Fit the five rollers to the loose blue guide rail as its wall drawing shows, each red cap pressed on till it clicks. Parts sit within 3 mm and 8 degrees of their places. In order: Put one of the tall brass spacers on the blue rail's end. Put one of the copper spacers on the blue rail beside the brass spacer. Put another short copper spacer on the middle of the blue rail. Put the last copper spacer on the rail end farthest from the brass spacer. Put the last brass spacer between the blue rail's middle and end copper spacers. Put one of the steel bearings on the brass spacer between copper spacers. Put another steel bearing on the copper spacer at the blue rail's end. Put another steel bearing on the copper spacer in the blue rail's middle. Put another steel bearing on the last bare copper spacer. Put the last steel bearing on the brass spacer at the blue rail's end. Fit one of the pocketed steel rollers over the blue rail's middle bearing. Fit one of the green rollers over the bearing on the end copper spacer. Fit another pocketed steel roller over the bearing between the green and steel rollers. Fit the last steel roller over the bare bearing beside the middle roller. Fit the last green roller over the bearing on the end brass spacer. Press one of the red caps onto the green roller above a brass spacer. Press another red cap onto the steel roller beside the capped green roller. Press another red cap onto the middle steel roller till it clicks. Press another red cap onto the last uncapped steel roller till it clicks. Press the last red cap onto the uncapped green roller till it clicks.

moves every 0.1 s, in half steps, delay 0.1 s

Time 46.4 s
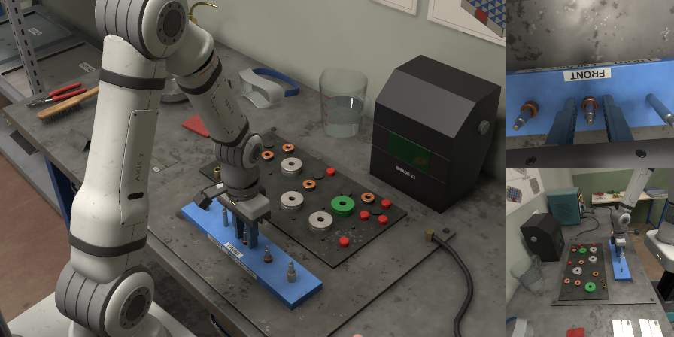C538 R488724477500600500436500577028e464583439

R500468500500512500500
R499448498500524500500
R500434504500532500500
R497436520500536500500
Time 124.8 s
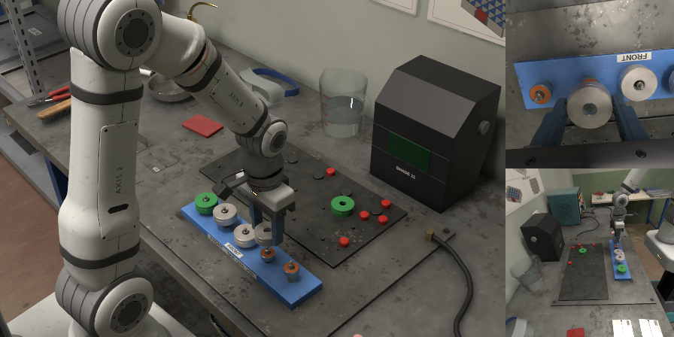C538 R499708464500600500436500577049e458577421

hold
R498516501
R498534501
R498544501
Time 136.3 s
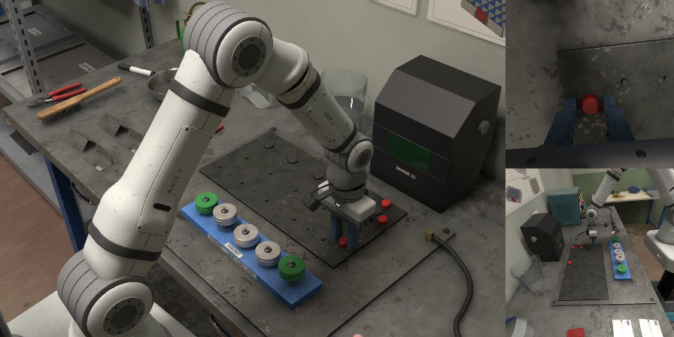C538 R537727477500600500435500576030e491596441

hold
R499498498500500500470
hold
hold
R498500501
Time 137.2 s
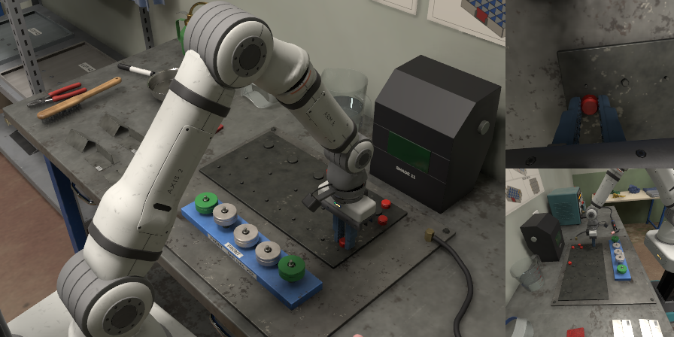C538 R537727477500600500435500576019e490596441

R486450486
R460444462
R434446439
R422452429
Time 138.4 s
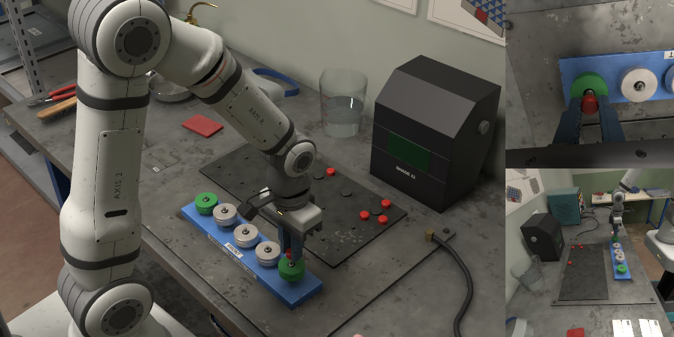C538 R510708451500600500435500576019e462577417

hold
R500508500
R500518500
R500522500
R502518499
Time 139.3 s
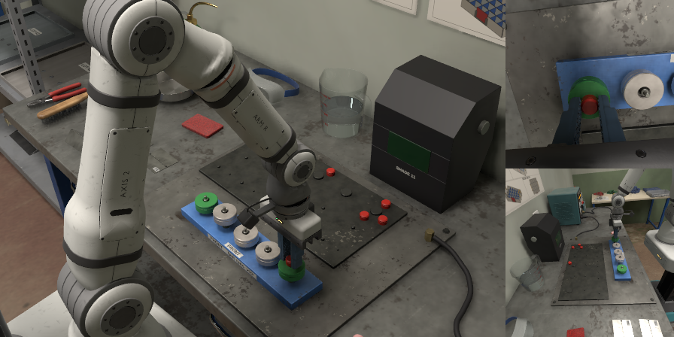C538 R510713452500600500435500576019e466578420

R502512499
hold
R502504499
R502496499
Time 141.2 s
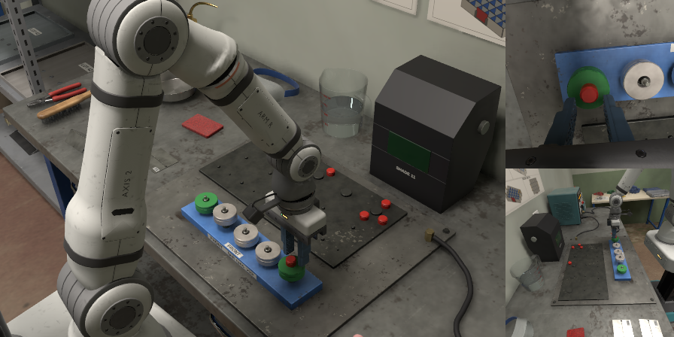C538 R515711456500600500437500578030e468580422

R578504565500512500500
R581506568500512500500
R584508569500512500500
R584510569500514500500
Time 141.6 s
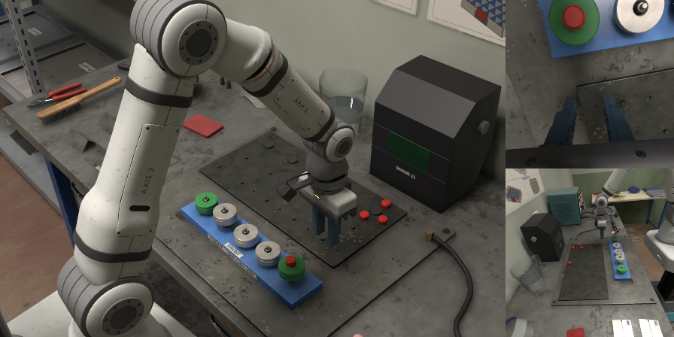C538 R531712469499600499444500583030e480586431

R584512569501514497500
R582512570501512497500
R581514568502512499500
R580516566502512499500
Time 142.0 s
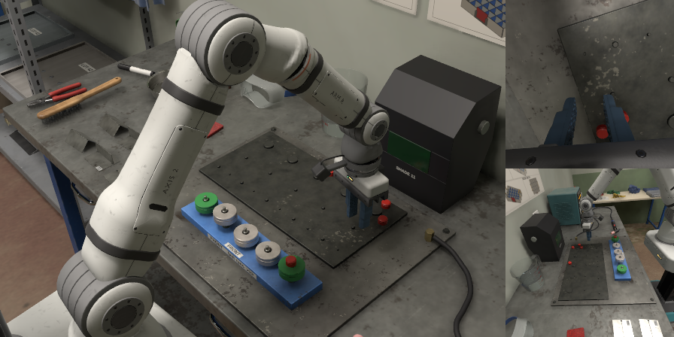C538 R548715483500600500452500588030e491596441

R567518554502512499500
R550516541499508498500
R527510522
R510504509
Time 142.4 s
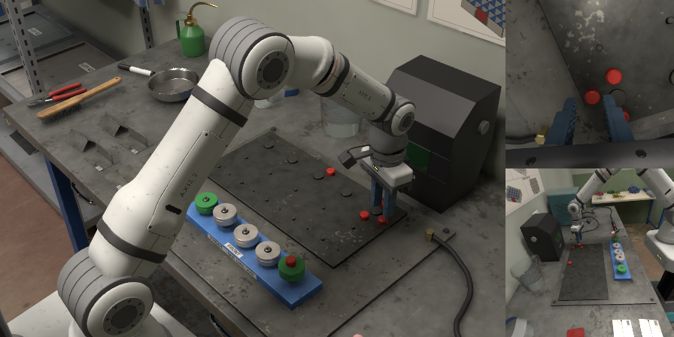C538 R559718492500600499457501590030e499605447

R500500500502500499500
hold
R500500500
R500508500
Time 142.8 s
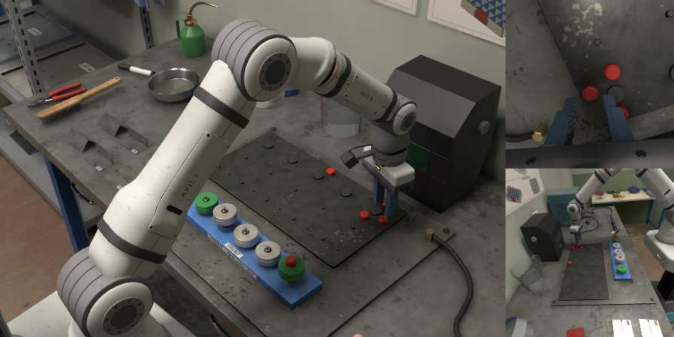C538 R559718492500600500457500590030e499605446

R500524500
R499538498
R500536500
R500526500
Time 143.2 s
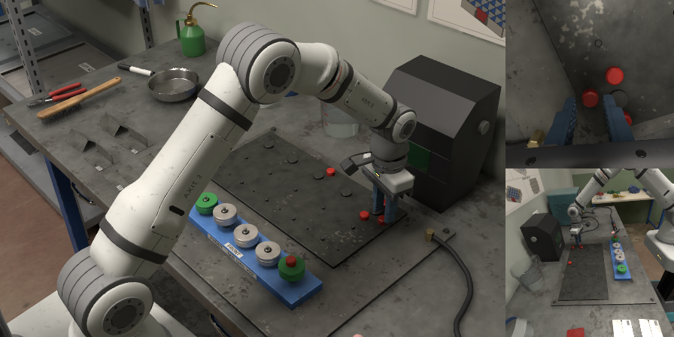C538 R559724492500600500457500590030e500607448

R500512500
R500506500
hold
hold
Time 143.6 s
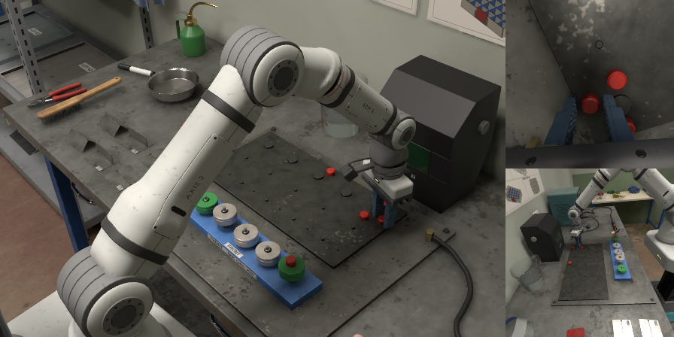C538 R559726492500600500457500590030e502609448

R500498500500502500470
hold
R500500500500500500500
hold
R500498500
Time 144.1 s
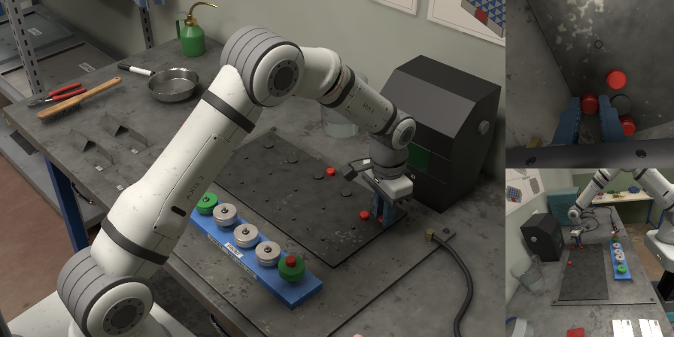C538 R559726492500600500458500591019e502609448

R499484498
R497466499500498500500
R474454488500494500500
R446456475500490500500
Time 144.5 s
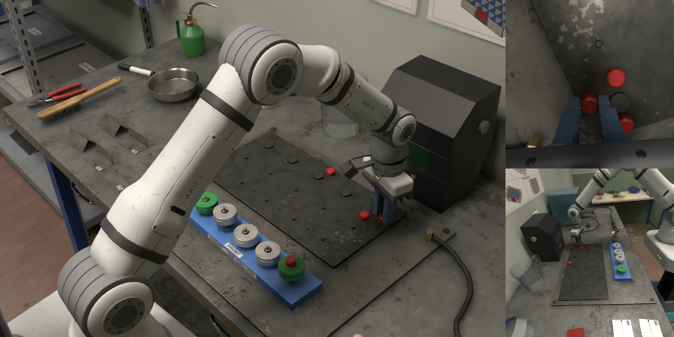C538 R558722492500600500457500590019e499605447

R420462464500490500500
R410468459500490500500
R407474456498490501500
R406476454499488503500
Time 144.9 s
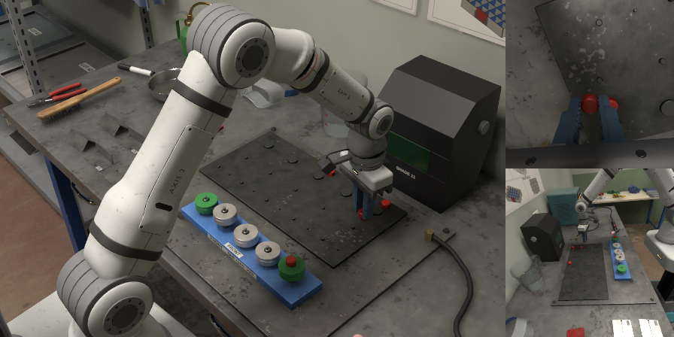C538 R543715485501600500450500587019e487593440

R407478456499488503500
R407478456501488502500
R407480456500490500500
R405480457500490500500
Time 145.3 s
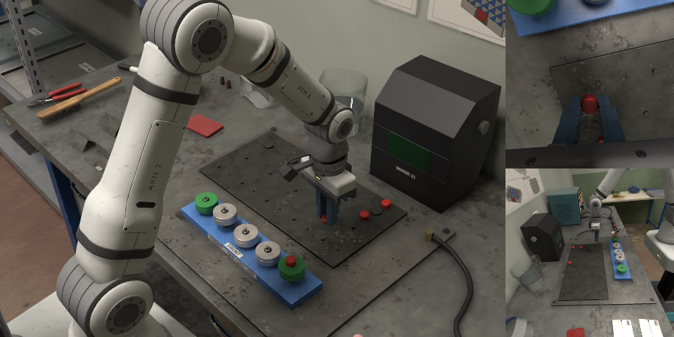C538 R524710476500600500443500582019e473584432

R405484457498490501500
R407486458499488503500
R422492463499490503500
R443496472501494502500
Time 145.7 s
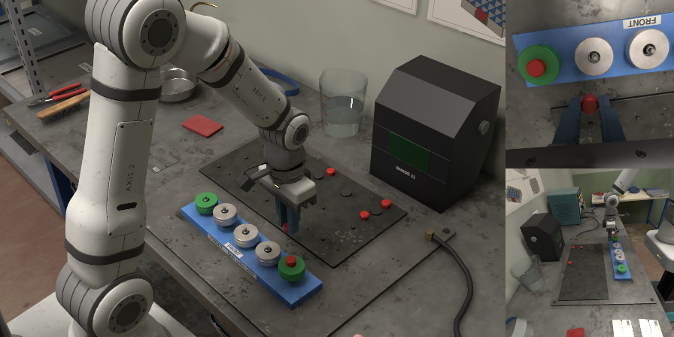C538 R507707468501600500438500579019e463579425

R468500484500496500500
R487502494
hold
hold
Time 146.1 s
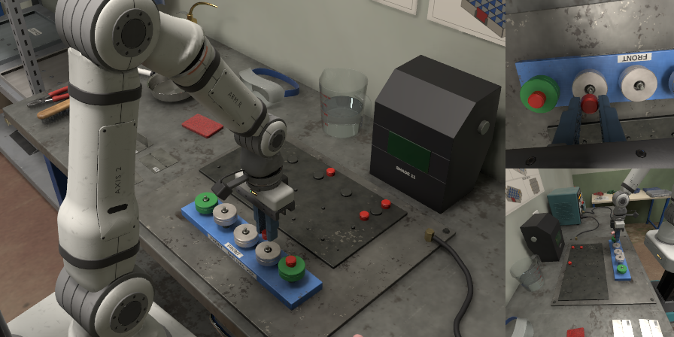C538 R499707464500600500435500576019e458577421

hold
R500512500
R500522500
R501528502
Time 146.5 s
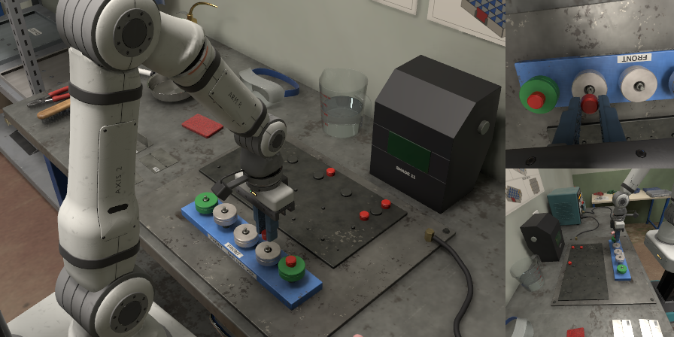C538 R499709464500600500435500576019e459578422

R500524500
R500520500
R500516500
R500516500
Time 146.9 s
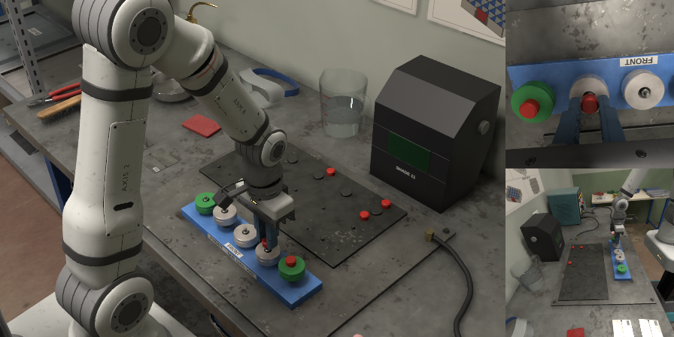C538 R499713464500600500435500576019e462579425

R500514500
R500512500
R500512500
R500512500
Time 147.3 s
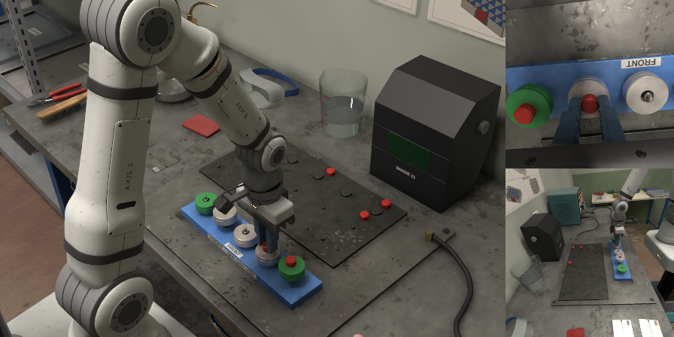C538 R499715464500600500435500576019e463579427

hold
R500504500
R500496500
hold
hold
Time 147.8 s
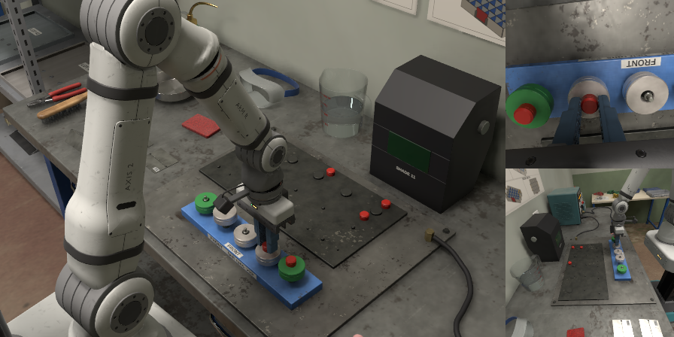C538 R499715464500600500435500576019e463579426

R500500500
hold
hold
hold
R500500500500500500511
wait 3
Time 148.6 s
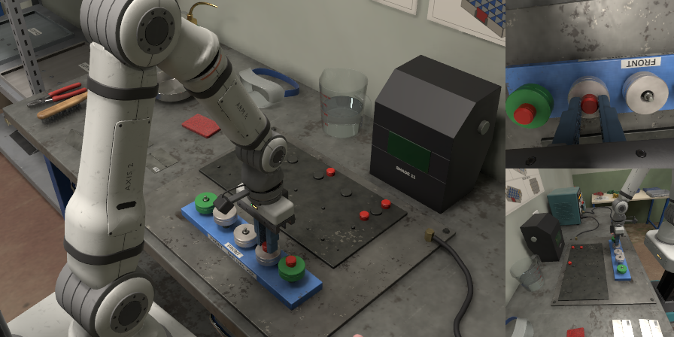C538 R499715464500600500435500576022e463579426

R500498500
R508486504
R519470512
R544468526
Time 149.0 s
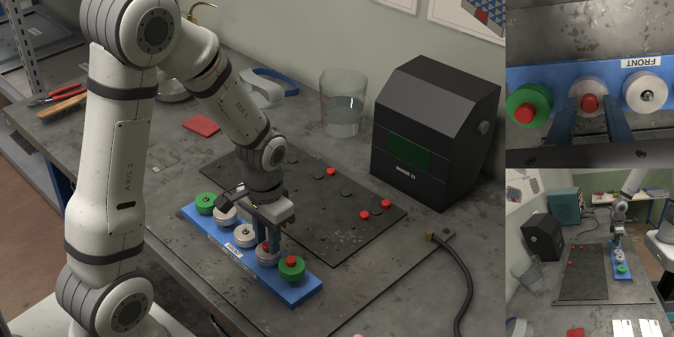C538 R500713465500600500435500576030e462579425

R567476541
R584490552
R589500554
R589508554
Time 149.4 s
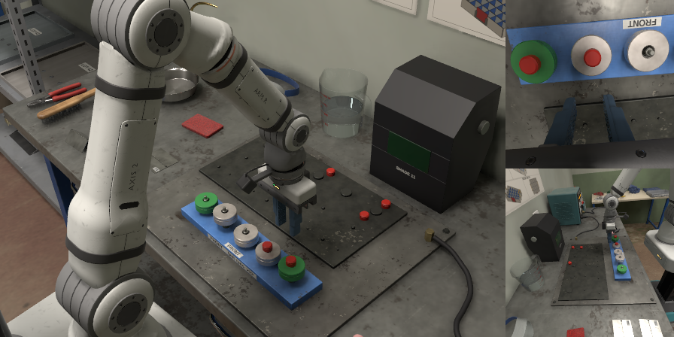C538 R513709474500600500435500576030e470582431

R591512556
R591516556
R589518554
R586522553
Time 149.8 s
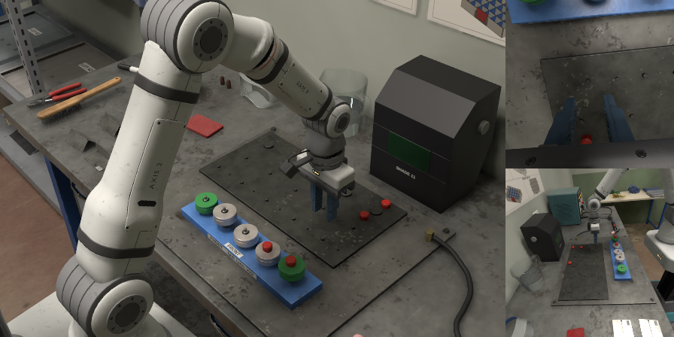C538 R529712484500600500435500576030e480589438

R586524553
R572524544
R552522532
R528514517
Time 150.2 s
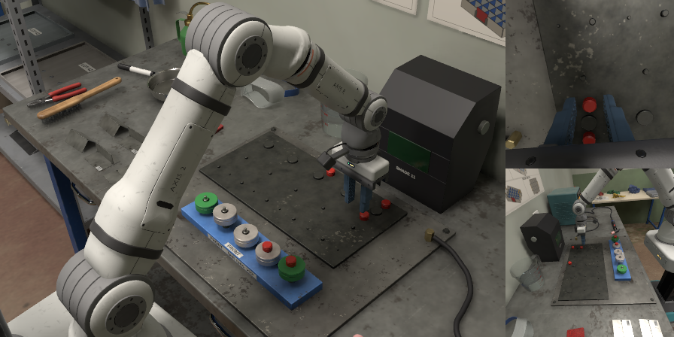C538 R548717495500600500435500576030e493601447

hold
hold
hold
hold
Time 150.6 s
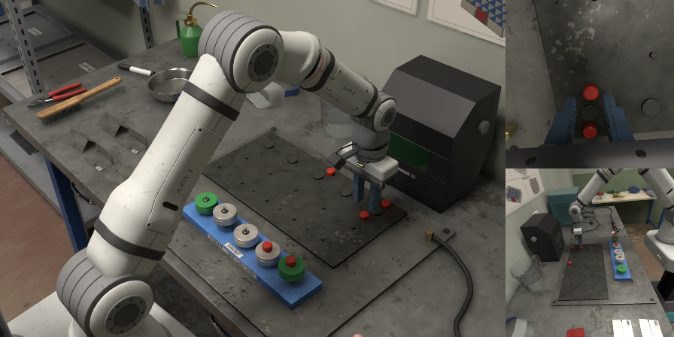C538 R550718496500600500435500576030e494602448

R500522500
R500540500500502500500
R500546500
R500532500500500500500
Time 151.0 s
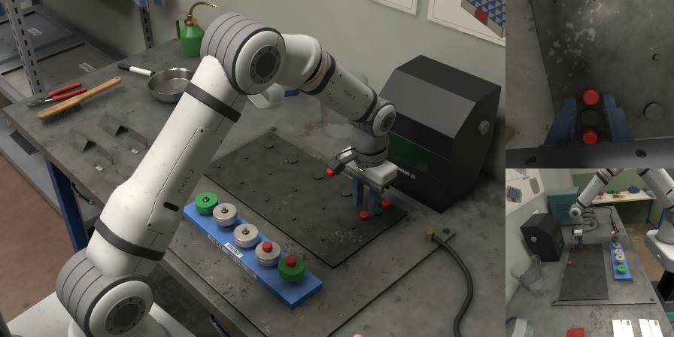C538 R550723496500600500436500577030e496605450

R498518501
R500506500
hold
R500500500500500500470
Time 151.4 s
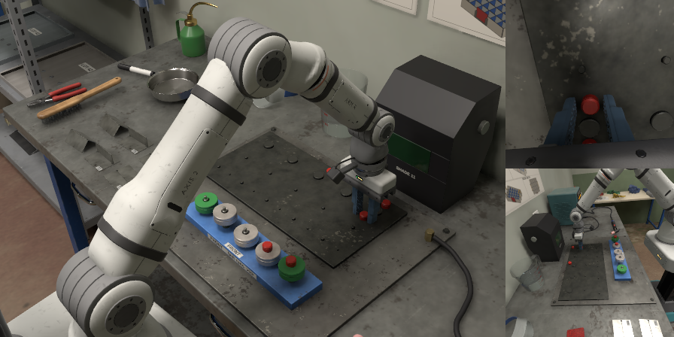C538 R550727496500600500436500576030e497606451

hold
hold
hold
hold
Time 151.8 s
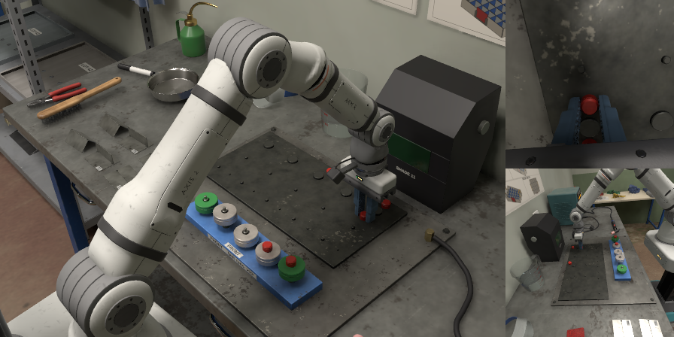C538 R550727496500600500436500576019e497606451

hold
R499496498
R499480498
R495462498
R469454490
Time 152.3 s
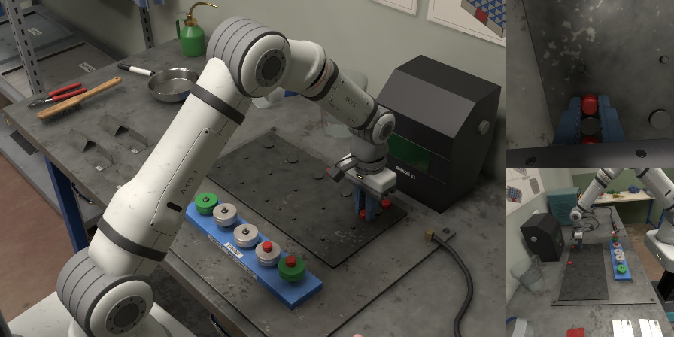C538 R550723496500600500436500576018e496604449

R438458483
R416464474
R406468471
R403474470
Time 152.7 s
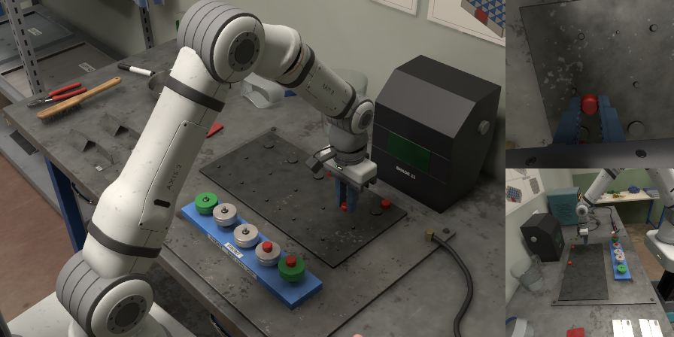C538 R535716491500600500436500576018e485594444

R404476472
R403478470
R403480470
R401480471
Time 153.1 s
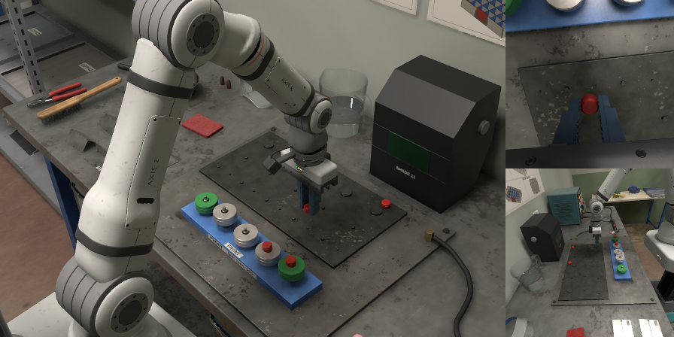C538 R515711486501600500436500577018e472585437

R401482471
R401484471
R406486471
R423492477
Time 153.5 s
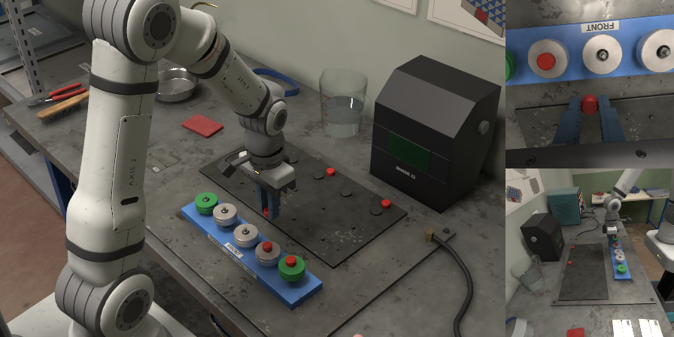C538 R495708480501600500436500577018e460579429

R445498484
R471502492
hold
hold
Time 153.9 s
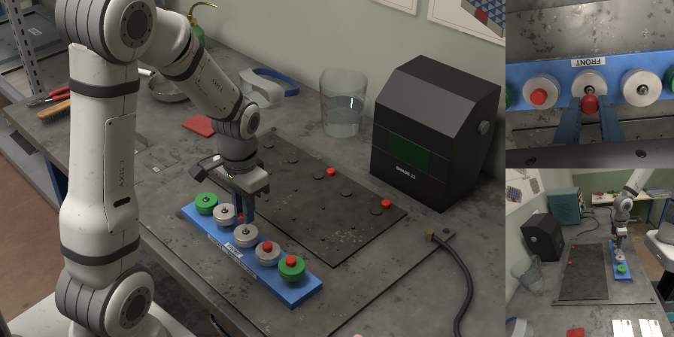C538 R488708477500600500436500576018e456578426

hold
R503512501
R503522501
R500526500
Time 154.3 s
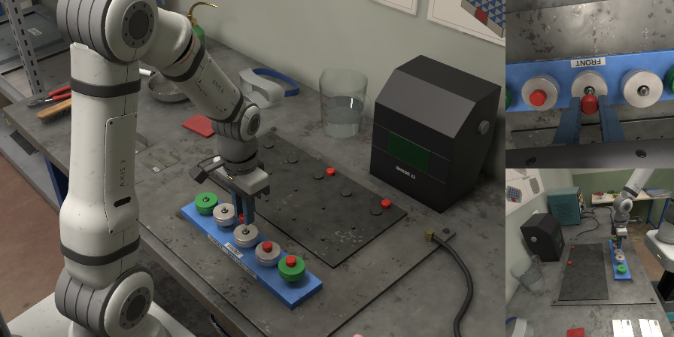C538 R488710477500600500436500577018e457579428

R500524500
R499520498
R500518500
R500516500
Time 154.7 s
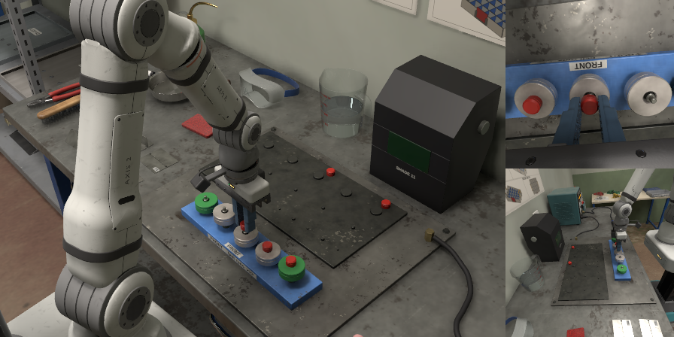C538 R488714477500600500436500577018e459580432

R500514500
R500514500
R500512500
hold
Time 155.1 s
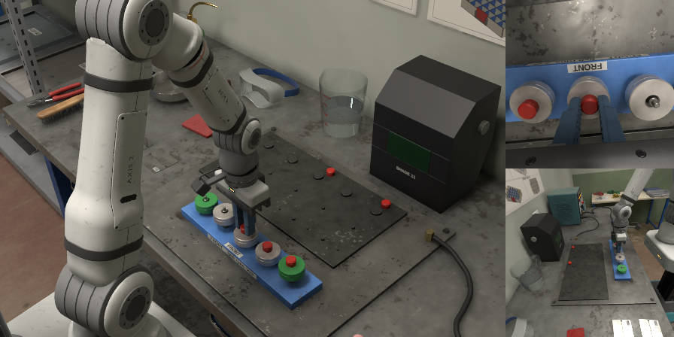C538 R488716477500600500436500577018e460580433

hold
R502504499
R501496497
R501494497
hold
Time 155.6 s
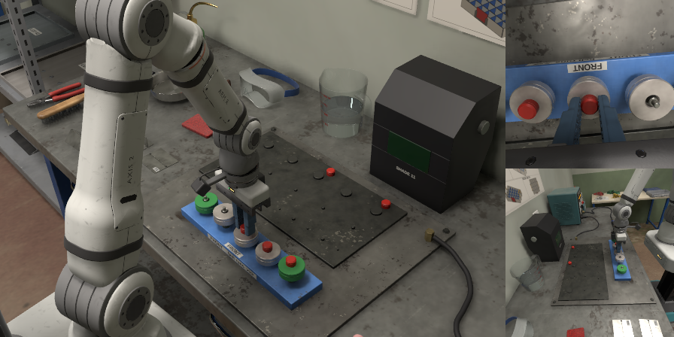C538 R488716477500600500436500577018e460580432

hold
R499500498500500500500
hold
hold
hold
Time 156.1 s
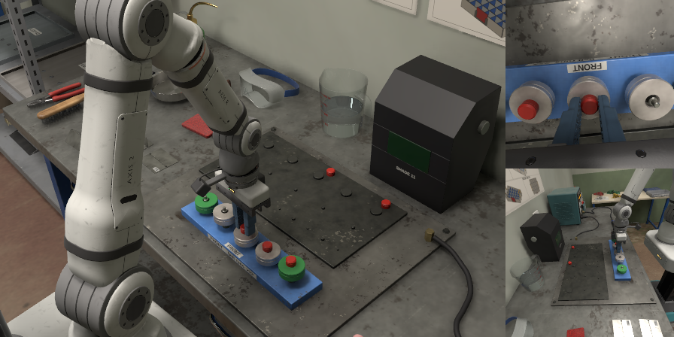C538 R488716477500600501436499577018e460580432

R500500500500500500500
hold
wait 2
R500500500500500500512
hold
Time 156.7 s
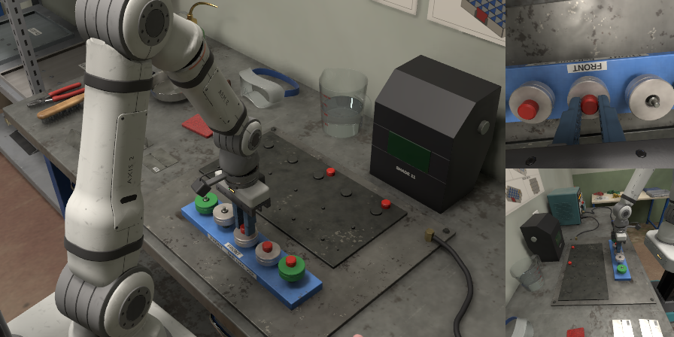C538 R488716477500600501436499577018e460580432

hold
hold
R502494499
R509478501497500499500
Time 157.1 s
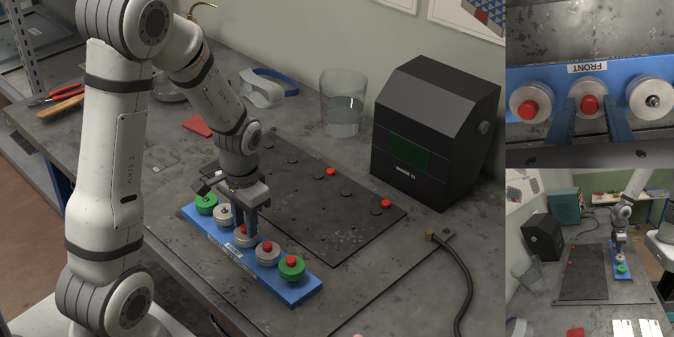C538 R488716477500600501436499577030e460580432

R522462507
R549458518
R574464528
R592480534
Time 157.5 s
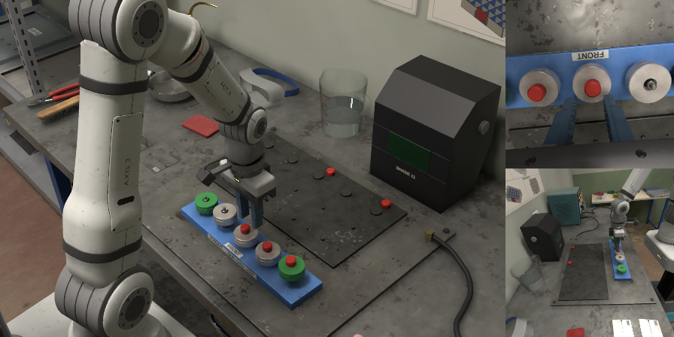C538 R495709480500600500436500577030e461580430

R597492536
R599500536
R599504536
R599510536
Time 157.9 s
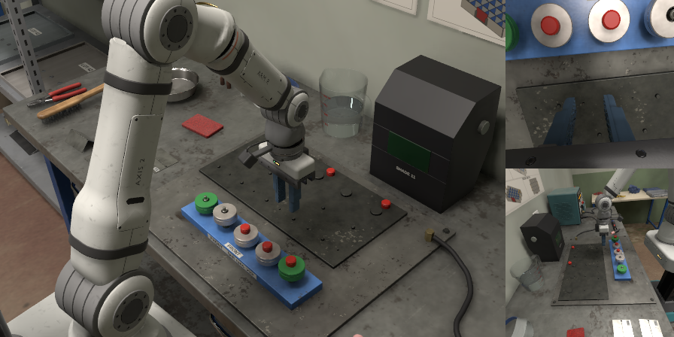C538 R512707486500600500436500577030e469583435

R599514536
R599516536
R597518536
R596520534
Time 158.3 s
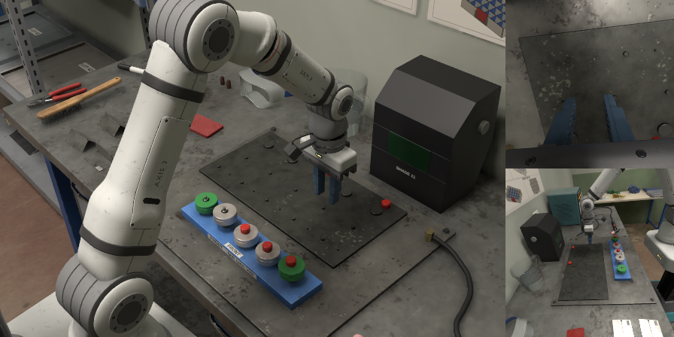C538 R534710494499600500436500577030e485594445

R596522534
R594524535
R589526533
R572524527
